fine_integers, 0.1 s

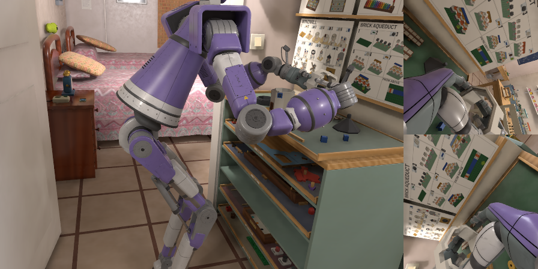R 492 -228 1010, 3 100 6, 91 0 -42, 96, tips 15 -12 123, 23 106 124, 6 107 125, -10 41 66. L 493 -162 1014, -2 -100 -2, -90 1 43, 93, tips 15 7 124, 24 -102 125, 6 -101 126, -10 -43 55. Base. Camera -307 -1200 1235, 30 89 -35, 95 -30 5
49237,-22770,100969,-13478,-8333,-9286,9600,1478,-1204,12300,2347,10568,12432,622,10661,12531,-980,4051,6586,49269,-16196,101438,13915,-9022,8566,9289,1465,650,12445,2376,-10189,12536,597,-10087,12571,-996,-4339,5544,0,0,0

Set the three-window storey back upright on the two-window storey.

49274,-21767,100983,-13397,-8292,-9320,9600,1483,-1225,12330,2355,10586,12427,650,10659,12490,-978,4050,6596,49279,-16213,101447,13911,-9020,8569,7743,1563,-1095,12710,2268,-9292,12756,566,-9312,12562,-994,-4343,5537,-9,4,0
